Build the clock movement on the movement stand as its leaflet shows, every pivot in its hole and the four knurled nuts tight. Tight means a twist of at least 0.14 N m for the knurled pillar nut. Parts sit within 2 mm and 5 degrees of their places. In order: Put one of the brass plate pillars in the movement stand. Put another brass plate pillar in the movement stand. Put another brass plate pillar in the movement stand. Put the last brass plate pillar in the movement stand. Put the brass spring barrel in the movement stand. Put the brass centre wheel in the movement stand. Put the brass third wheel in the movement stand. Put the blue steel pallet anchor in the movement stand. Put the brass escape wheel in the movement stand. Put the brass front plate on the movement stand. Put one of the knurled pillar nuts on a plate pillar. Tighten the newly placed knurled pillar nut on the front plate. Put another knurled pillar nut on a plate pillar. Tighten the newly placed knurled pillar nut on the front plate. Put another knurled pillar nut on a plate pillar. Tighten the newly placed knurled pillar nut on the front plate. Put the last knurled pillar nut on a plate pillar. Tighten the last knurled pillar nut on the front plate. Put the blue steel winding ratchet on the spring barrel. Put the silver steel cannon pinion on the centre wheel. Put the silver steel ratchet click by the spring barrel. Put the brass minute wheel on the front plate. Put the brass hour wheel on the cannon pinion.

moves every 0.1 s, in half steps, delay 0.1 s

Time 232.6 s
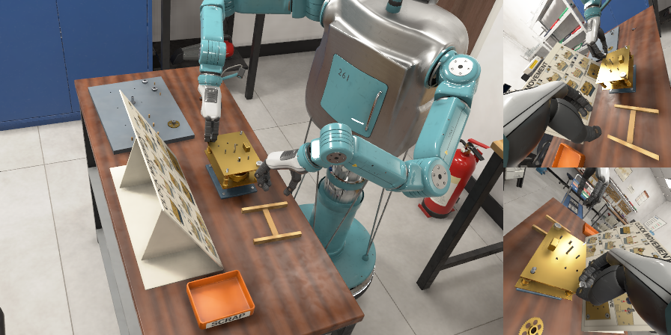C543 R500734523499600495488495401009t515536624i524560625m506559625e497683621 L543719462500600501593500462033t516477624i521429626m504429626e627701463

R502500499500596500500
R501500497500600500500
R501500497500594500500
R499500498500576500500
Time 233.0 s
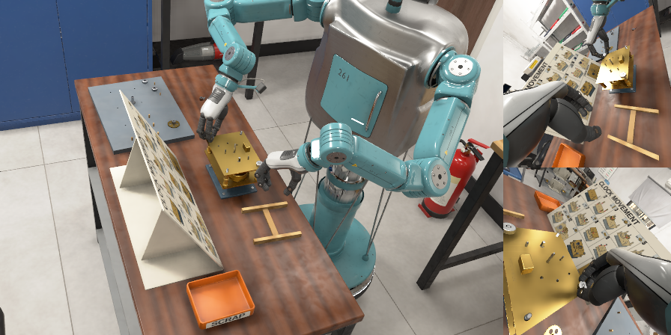C543 R500734523497600497428495431009t514535624i524560625m506558625e498690610 L543719462500600500593500462033t516477624i521429626m504429626e627701463

R499500498500554500500t503510497i499495498m500495498e505500448
R499500498501528502500t501503500i500499500m500499500
Rt500499500i500501500m500501500
Rt500499500i500502500m500502500
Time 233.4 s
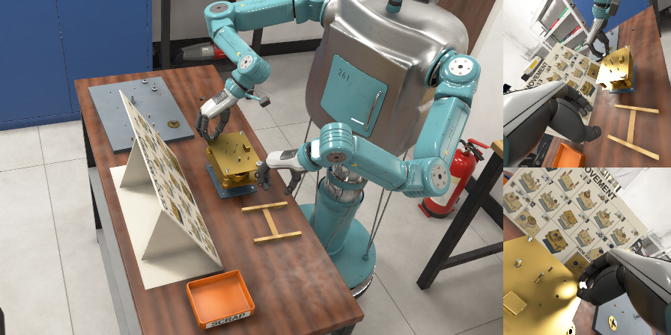C543 R500734522495600497410494457011t513533624i524560625m506559625e499690603 L543719462500600500593500462033t516477624i521429626m504429626e627701463

R500502500t500499500i500503500m500502500
Rt501498500i500503500m500503500
Rt501497500i500503500m500503500
Rt501497499i500501500
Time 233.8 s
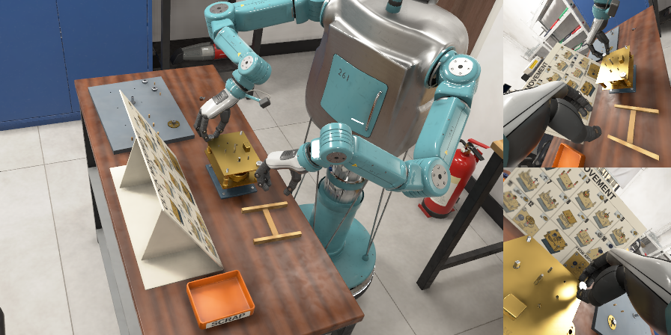C543 R500734522495600498410494457016t513532624i524563625m506562625e499690603 L543719462500600500593500462033t516477624i521429626m504429626e627701463

hold
hold
R500500500500494500500t500498500
R498500501500476500500
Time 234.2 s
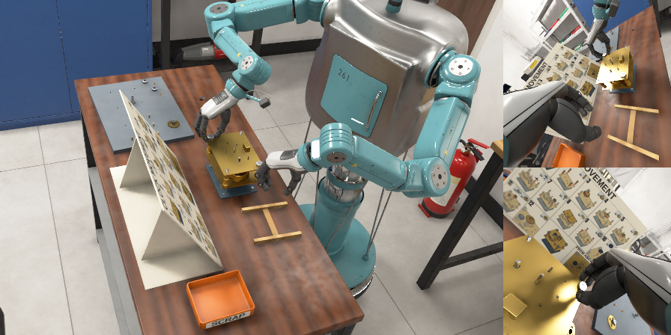C543 R500734522495600498410495456019t514530623i524564625m506563625e499690604 L543719462500600500593500462033t516477624i521429626m504429626e627701463

R499500503500454500500
R499502503500428500500t500500501
R499502503499412498500
R497502503499406498500t499501501e495470562
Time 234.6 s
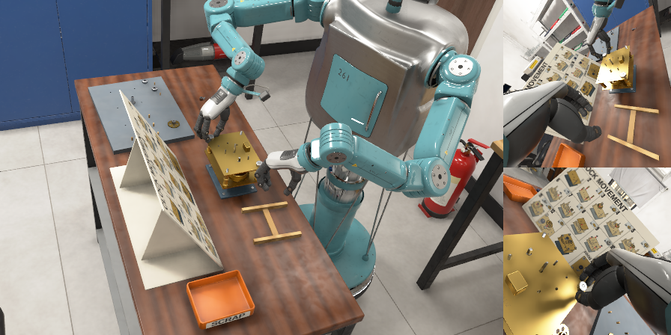C543 R500734522496600497434495425019t515530624i524564625m506563625e498687616 L543719462500600500593500462033t516477624i521429626m504429626e627701463

R497502503500408500500
R496502502500414500500t498499500
R497500499499418498500t500499500m500501500e496480502
R496498500499420498500
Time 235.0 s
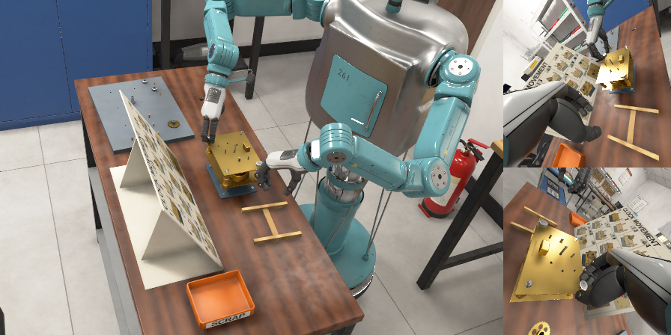C543 R500735523499600496493496400019t514530624i524564625m506563625e497682621 L543719462500600500593500462033t516477624i521429626m504429626e627701463

R497498497497420499500
R499500498498416501500
R499500498500410500500
R499500498500404500500i500501500
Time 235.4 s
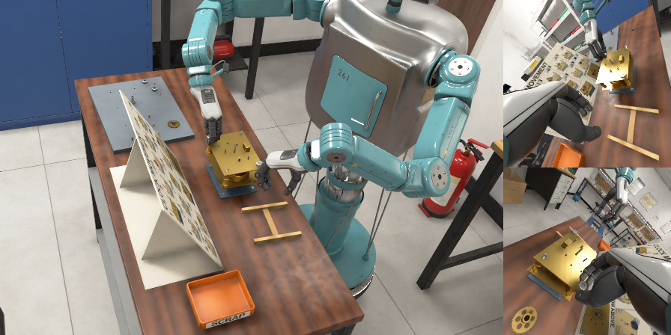C543 R499734523503600496557495418020t514530624i524564625m506564625e497684612 L543719462500600500593500463033t516477624i521429626m504429626e627701463

R499500498500402500500
R501500497500402500500t501499500
R501500497501402502500e529478376
R501500497503406501500t501504500i500496500m500496500
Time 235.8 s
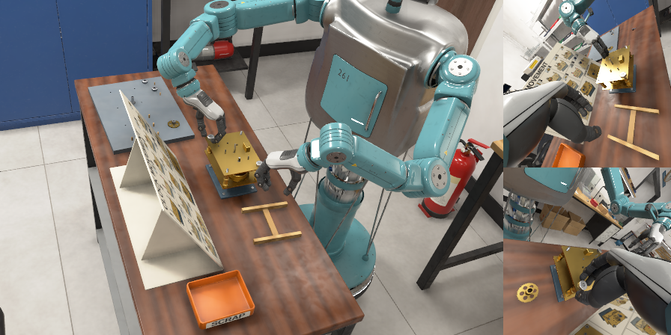C543 R499734522506600497594494467021t515529624i524565625m506564625e501684589 L543719462500600500593500463033t516477624i521429626m504429626e627701463

R499498498503424501500t500505500i500495500m500495500
R502500499503448501500t500505500i500495500m500495500
R499500503502474504500t500502500i500495500m500496500
R499500503t500505498i500498499m500498499
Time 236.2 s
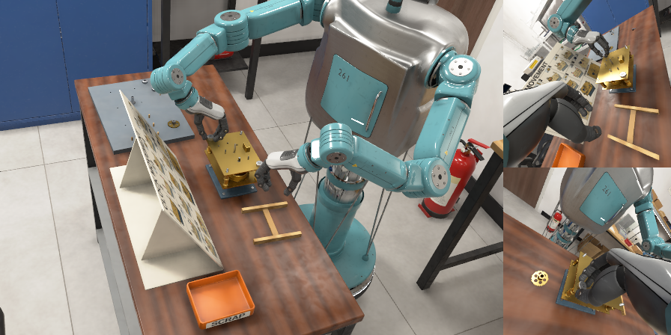C543 R500734522507600500599493515013t515532625i524561626m506560626e509681573 L543719462500600500593500463033t516477624i521429626m504429626e627701463

Rt501512496i499495498m500496497
Rt502518494i498493497m500493496
R498500501501506502500i498492497
R498500501500524500500m499492496
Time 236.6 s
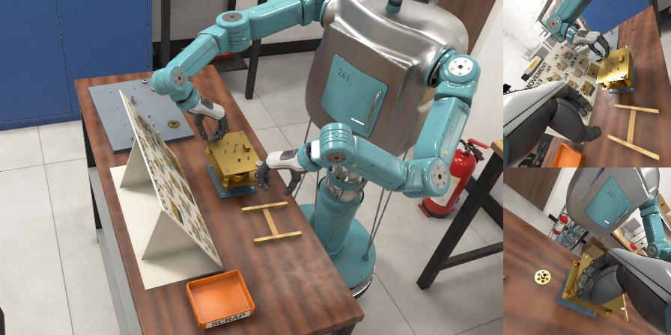C543 R499734522505600501599495515010t515535624i524560625m507559625e508681574 L543719462500600500593500462033t516477624i521429626m504429626e627701463

R499500503500546500500i499491497m499492497e467502561
R499500503500570500500
R499500503500590500500
R500500504499598498500
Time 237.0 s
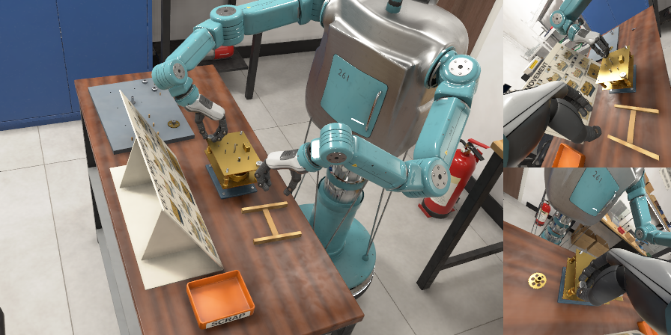C543 R499734522504600499597496477010t514535624i525560625m506559625e500683591 L543719462500600501593500462033t516477624i521429626m504429626e627701463

R500500504499598498500
R502498504499598498500t508515495i497491497e486492607
R502498504499598498500t511516495i497489497
R504498505497590499500i497488496m500495498
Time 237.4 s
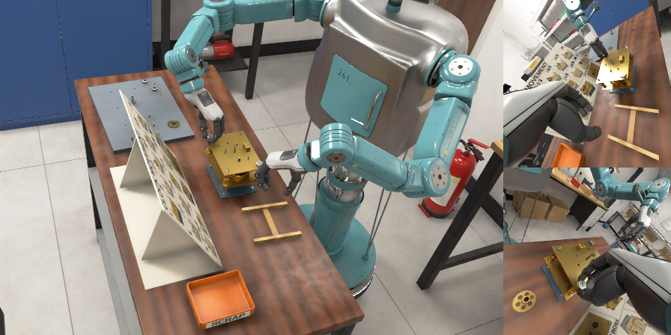C543 R499734522502600497558496419005t510538623i524561625m506556624e497682613 L543719462500600501593500462033t516477624i521429626m504429626e627701463

R505500502497582499500
R507500501500578500500t509514495i497486495m500496499
R507500501500576500500m500497499e504512520
R509500501499576498500e507542508
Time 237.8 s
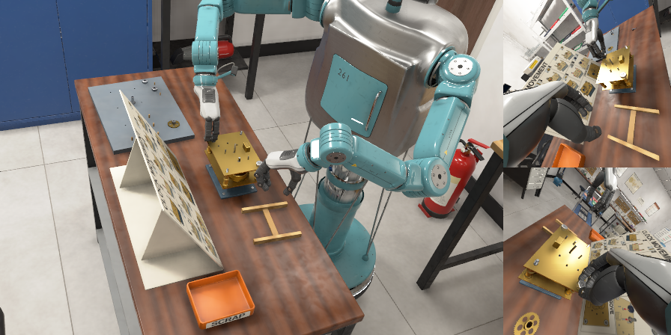C543 R499734523499600496495496400005t512537623i525561626m506554624e497680621 L543719462500600501593500462033t516477624i521429626m504429626e627701463

R506500500497586499500e506544489
R506500498498594501500t510515495i497486495
R507500495501598502500
R505500496500594500500
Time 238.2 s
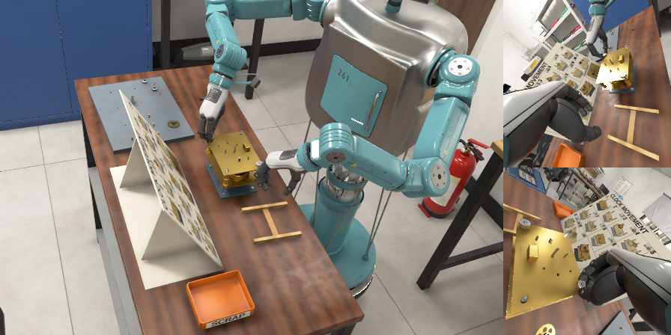C543 R500734523497600496443496418005t512538623i525561626m506554624e498688615 L543719462500600500593500462033t516477624i521429626m504429626e627701463

R505498496498578501500
R504498494499556503500t509511497i498491497m500498499
R502498495501530502500t503503499i499497499m500499500
Rt501500500i500501500m500501500
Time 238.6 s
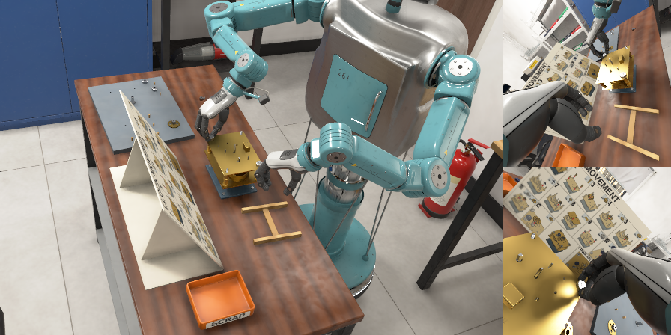C543 R500734523495600498411495456005t510537623i525560626m506555624e500692604 L543719462500600500593500462033t516477624i521429626m504429626e627701463

Rt501499500i500502500m500501500
R503500497t502499500i500503500m500502500
Rt502498500i500503500m500503500
Rt503495500i500504500m500507500
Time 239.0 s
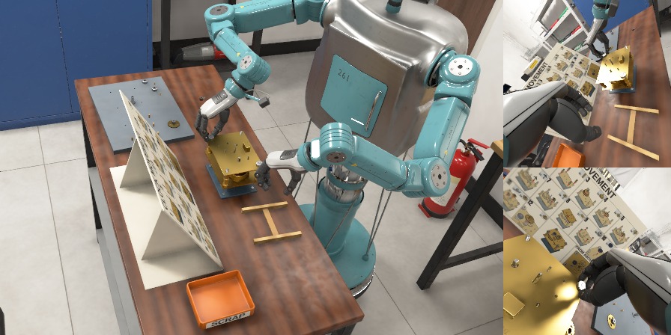C543 R500734523495600498410495457010t510534623i525562626m506557624e500692604 L543719462500600500593500462033t516477624i521429626m504429626e627701463

Rt504494501i499502500m500508501
Rt505494501m501508501
Rt505496501m501503501
R500500500500494500500
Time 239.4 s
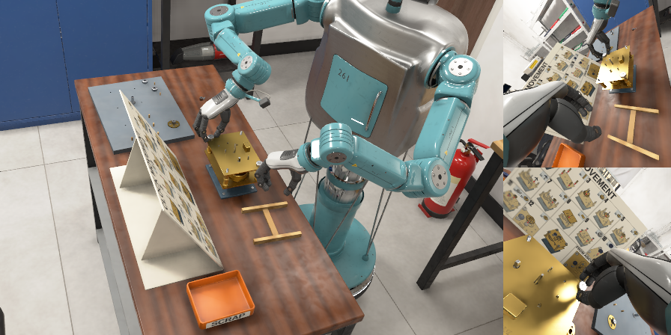C543 R500734523495600498410495457022t515528624i524565626m506566625e500692603 L543719462500600500593500463033t516477624i521429626m504429626e627701463

R500502500500476500500t503498500m500499500e495488524
R498502501500454500500
R499502503500426500500t500499500
R499502503500406500500
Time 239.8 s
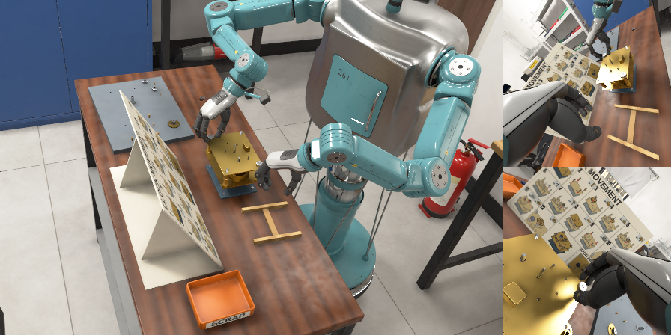C543 R500734522496600497422495437023t518528624i524565626m506565625e498689612 L543719462500600500593500463033t516477624i521429626m504429626e627701463

R497502503499400498500t498499501
R497502503499400498500t497499501e495464545
R496502502499408498500
R494500500497416499500t498500500
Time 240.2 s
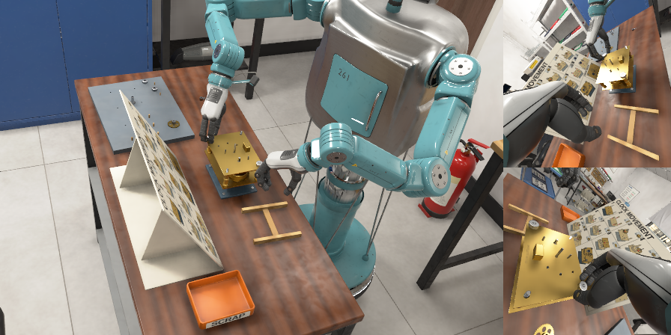C543 R500734523500600496491496401023t516527625i524565626m506565625e497683621 L543719462500600500593500462033t516477624i521429626m504429626e627701463

R496500500498418501500t499502500
R497498497498416501500
R498498496499414498500t500504500i500496500m500497500
R501498497499426498500t500507500i500494500m500495500
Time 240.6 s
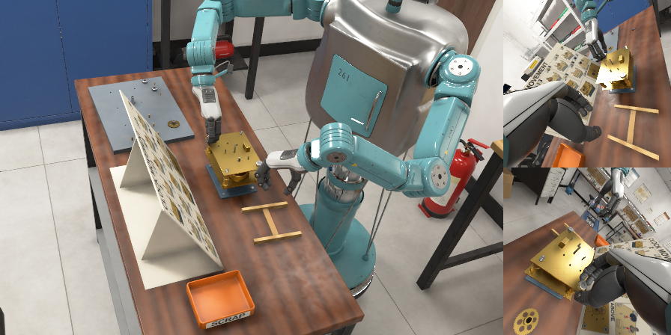C543 R499734523502600496549495413020t515529625i524564626m506565625e497684614 L543719462500600500593500463033t516477624i521429626m504429626e627701463

R502500499498442501500i500494500m500495500
R500500500498468501500t500506500i500494500m500495500
R500500500500488500500t500505498i499497499m500498499
Rt501512496i499494498m500496498
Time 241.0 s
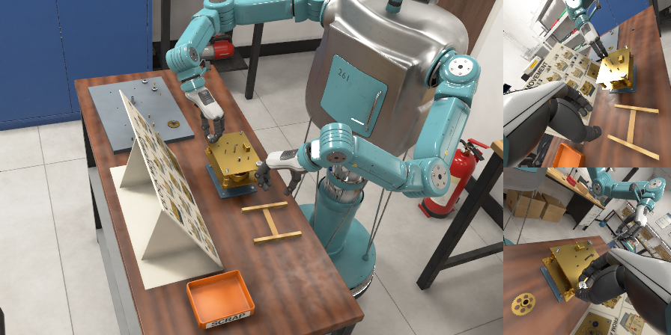C543 R500734522504600496570494429012t515533626i524560627m506560626e498686607 L543719462500600500593500463033t516477624i521429626m504429626e627701463

Rt501517494i498492497m500494497
Rt502517494i498491497m500494497
Rt502517493i498490496m499493496
Rt503520492i498488495m499492496
Rt503518494i498490496m499493497
R500500500500508500500i498490496
R500498500500520500500
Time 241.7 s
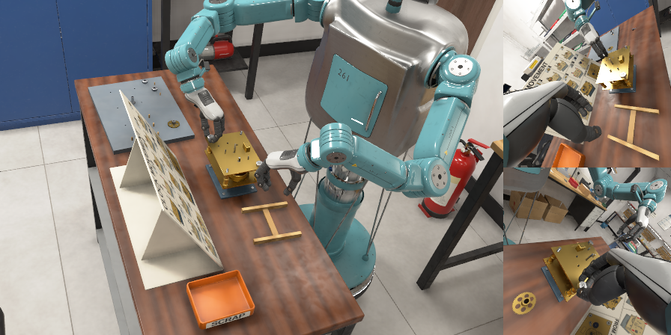C543 R499734523504600496570495429010t514535624i524560625m506559625e498686607 L543719462500600500593500462033t516477624i521429626m504429626e627701463

R501498502500536500500t503518493e495488536
R501500502500554500500
R502500499500564500500
R502498499500566500500t504518493i498489496m500493497
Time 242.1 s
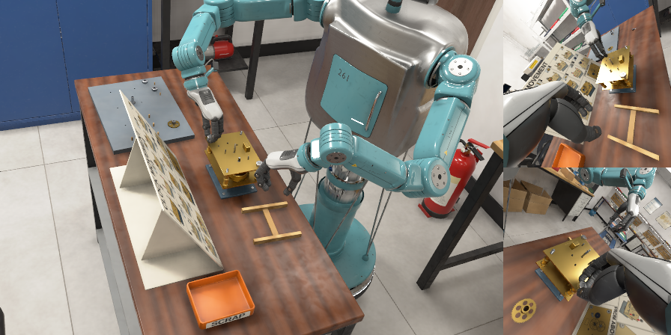C543 R500734523502600496540495408009t513536624i524560625m505559625e497683616 L543719462500600500593500462033t516477624i521429626m504429626e627701463

R502498499500566500500t505519493m500492496
R500500500500566500500t506520493i498489497m500491496
R499500498500568500500
R499500498500568500500
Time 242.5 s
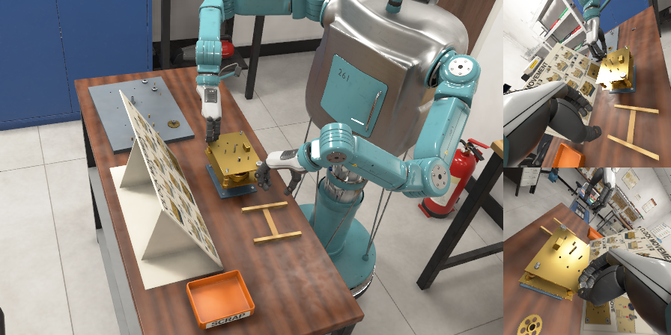C543 R500734523500600496499496400008t512536624i524558625m506560625e497681621 L543719462500600500593500462033t516477624i521429626m504429626e627701463

R499500498500568500500
R497500499498568501500t509521492i497491496m500489495
R497500499498568501500t511524490i497490495m500488494
R496500500498568501500m500487494e500510459
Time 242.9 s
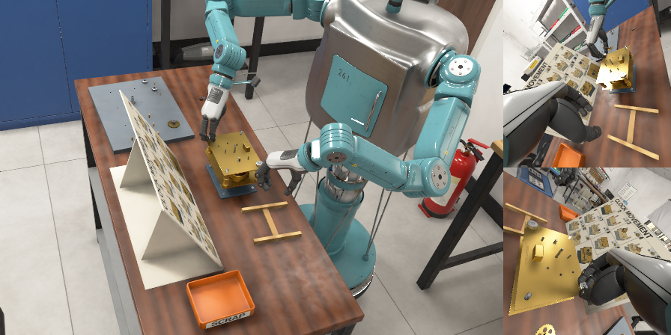C543 R501734523497600496453495412007t509537623i524556625m506561625e497684617 L543719462500600500593500463033t516477624i521429626m504429626e627701463

R496498500500562500500t513524490
R496498500500550500500m499486493
R496498502500532500500t515524490
R494498502
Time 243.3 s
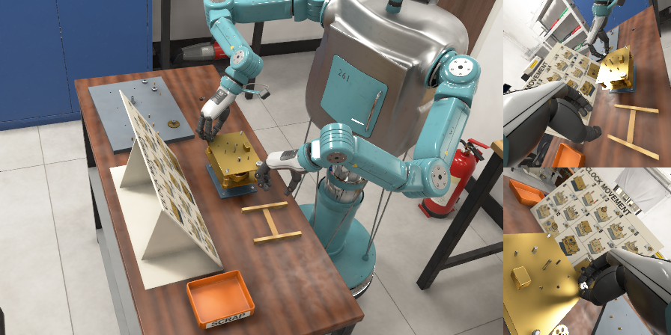C543 R501734522496600496422495438007t508537623i524556624m507562625e498686609 L543719462500600500593500463033t516477624i521429626m504429626e627701463

Rt517525489m498485492
hold
hold
Rt509513496i498495498m500492497
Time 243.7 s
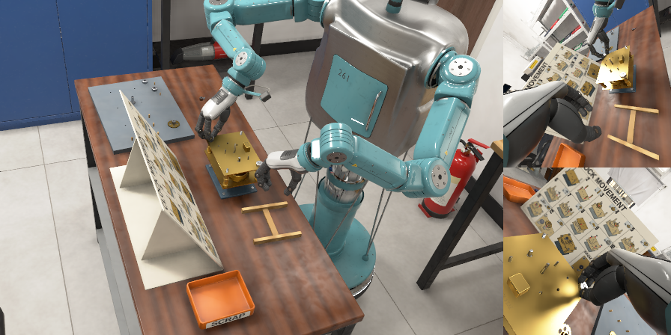C543 R501734522496600496421495439007t509537623i524556624m505561625e498686609 L543719462500600500593500462033t516477624i521429626m504429626e627701463

Rt499500500i500499500m501500500
Rt500499500i500501500m501501500
Rt501499500i500502500m501502500
R497500503502502499500t501499500i500502500m500502500
Rt501499499i500502499m500503500
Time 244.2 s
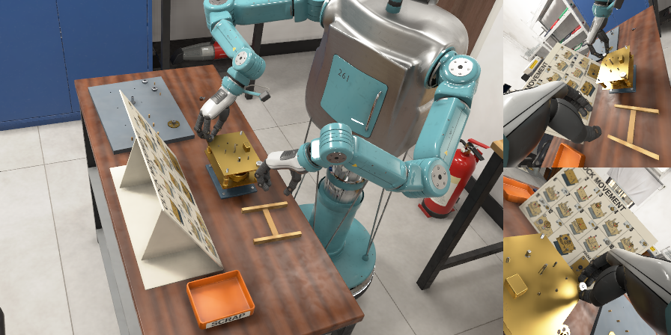C543 R500734523496600496421494439012t508534624i525559625m506563625e498686609 L543719462500600500593500462033t516477624i521429626m504429626e627701463

Rt503492500i500506500m500505500
R502502499500500500500t505493500i500508500m500503500
Rt505495501i499506501
Ri499502501
